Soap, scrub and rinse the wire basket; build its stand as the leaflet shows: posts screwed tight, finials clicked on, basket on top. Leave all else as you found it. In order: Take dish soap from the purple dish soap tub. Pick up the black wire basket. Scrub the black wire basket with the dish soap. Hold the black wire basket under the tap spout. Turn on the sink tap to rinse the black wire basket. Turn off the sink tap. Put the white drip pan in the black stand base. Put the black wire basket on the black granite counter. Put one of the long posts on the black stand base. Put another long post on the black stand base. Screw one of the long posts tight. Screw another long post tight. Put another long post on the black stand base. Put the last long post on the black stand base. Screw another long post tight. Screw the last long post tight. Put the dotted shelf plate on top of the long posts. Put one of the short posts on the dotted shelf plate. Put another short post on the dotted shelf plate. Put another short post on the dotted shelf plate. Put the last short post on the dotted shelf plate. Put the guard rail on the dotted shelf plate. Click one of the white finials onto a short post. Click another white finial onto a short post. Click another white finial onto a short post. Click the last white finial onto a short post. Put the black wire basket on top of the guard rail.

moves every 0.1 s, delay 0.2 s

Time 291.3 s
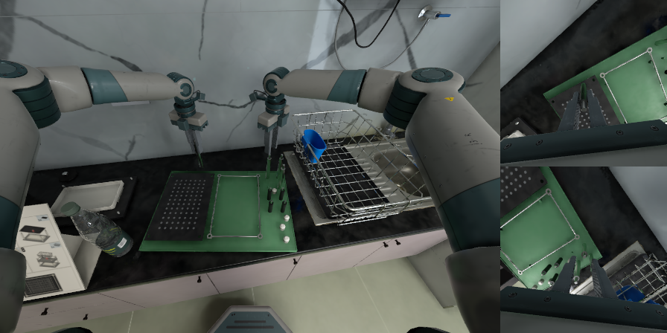C546 R518622390501600499565500576034e583542335 L436627394501600500595499468016e388537326 E500546

L443496512500490501500e485507491
L454497509501492501500e490506495
L472498505501495501500e496504498
R501499499
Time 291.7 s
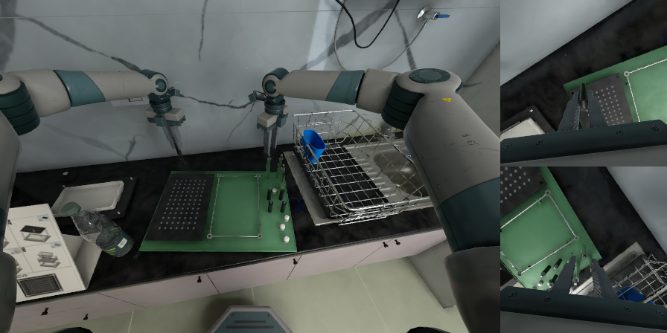C546 R518623390500600500565500576034e583543336 L416626399500600500598499480016e381538323 E500546

L497498500500499500500
hold
hold
hold
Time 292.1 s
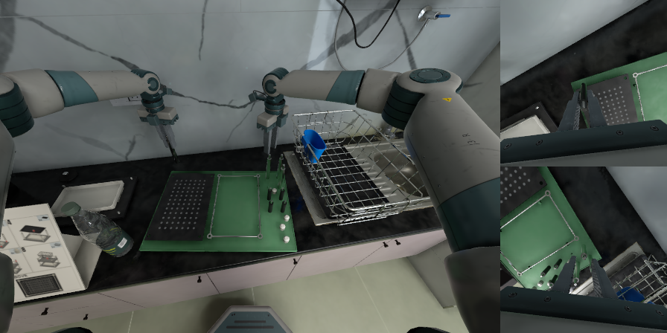C546 R518622390500600500565500576034e583542336 L412626399500600500598500482016e380538322 E500546

hold
hold
R502499498 L503498498
R503500498 L504498498
